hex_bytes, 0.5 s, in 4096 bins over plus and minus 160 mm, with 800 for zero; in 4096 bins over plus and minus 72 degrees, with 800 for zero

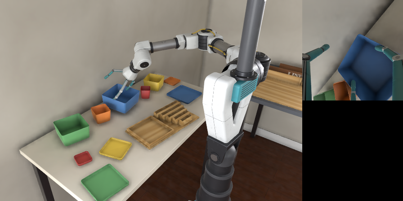R -205 729 1311, -57 76 30, 67 65 -36, 155, tips 0 -86 199, 70 44 200, -71 44 200. Base. Camera 844, 0 53 85, 100 -1 0

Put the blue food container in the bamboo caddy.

8067C67BA8008008000368008008008407F77EE7CC7F67EF800800800
